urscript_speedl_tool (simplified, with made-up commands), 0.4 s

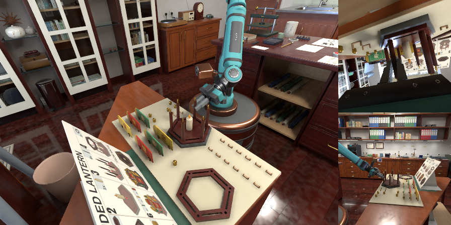R 102 447 657, -79 43 -44, 49 0 -87, 13. Base. Camera 546, -3 58 81, 100 5 0

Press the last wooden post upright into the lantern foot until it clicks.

speedl(in_tool([-0.001, 0.000, -0.001, 0.00, -0.01, -0.01]), a=5)
rq_move(201)
set_base([0.000, 0.000, 0.000])
